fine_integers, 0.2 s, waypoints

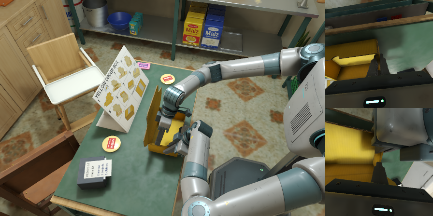R 646 121 98, 16 37 -92, -7 93 36, 0. L 600 128 55, 50 1 -86, -2 100 0, 9. Base. Camera 524 606 1004, 13 -60 -79, -97 -24 2
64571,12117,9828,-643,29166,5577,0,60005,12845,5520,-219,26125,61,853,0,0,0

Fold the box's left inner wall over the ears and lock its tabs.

64564,12075,9180,-627,29171,5505,0,59954,12810,5312,-206,26132,34,0,5,-5,-1
